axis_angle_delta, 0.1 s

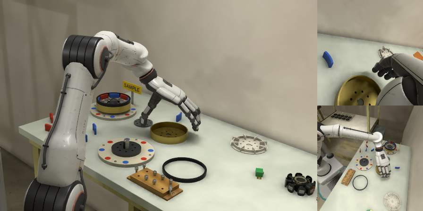R 571 418 897, 0 -1 -100, 90 -43 1, 136, tips 22 -26 169, 30 159 170, 6 159 172, -18 160 166, -40 157 139. Base. Camera -106 -846 1544, 41 83 -37, 90 -43 4

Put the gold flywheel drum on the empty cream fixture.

position: 0.0 0.1 -1.2; rotation: 0.84 0.54 0.01 0.5; thumb: 0.0 0.1 0.0; index: 0.0 -0.1 0.0; middle: 0.0 0.0 0.0; ring: 0.0 0.0 0.0
